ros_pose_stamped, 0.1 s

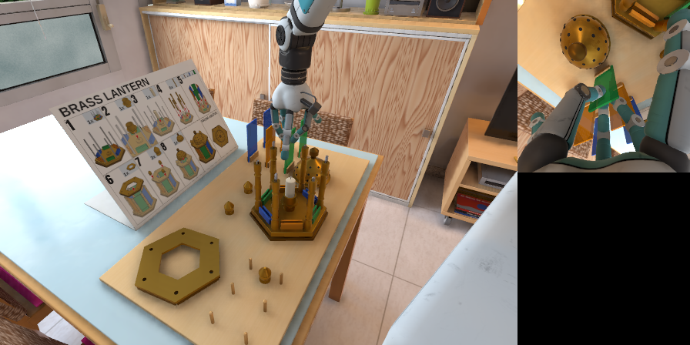R 622 -174 114, 0 0 -100, 94 34 0, 3, tips 0 -9 146, 109 -35 132, 7 8 148, -6 7 148, -110 -36 131. Camera 146 329 488, 63 -52 -58, -64 -77 -1
pose: {position: {x: 0.6218, y: -0.1735, z: 0.1144}, orientation: {x: -0.573, y: -0.820, z: -0.001, w: 0.002}}
gripper: {position: 0.0027}
thumb: {thumb_x: 0.0000, thumb_y: -0.0085, thumb_z: 0.1465}
index: {index_x: 0.1092, index_y: -0.0355, index_z: 0.1323}
middle: {middle_x: 0.0067, middle_y: 0.0076, middle_z: 0.1482}
ring: {ring_x: -0.0059, ring_y: 0.0072, ring_z: 0.1478}
little: {little_x: -0.1105, little_y: -0.0358, little_z: 0.1314}

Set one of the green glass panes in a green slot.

pose: {position: {x: 0.6218, y: -0.1735, z: 0.1151}, orientation: {x: -0.573, y: -0.820, z: -0.001, w: 0.002}}
gripper: {position: 0.0000}
thumb: {thumb_x: 0.0000, thumb_y: -0.0032, thumb_z: 0.1434}
index: {index_x: 0.1034, index_y: -0.0336, index_z: 0.1371}
middle: {middle_x: 0.0024, middle_y: 0.0031, middle_z: 0.1439}
ring: {ring_x: -0.0012, ring_y: 0.0016, ring_z: 0.1436}
little: {little_x: -0.1039, little_y: -0.0339, little_z: 0.1364}
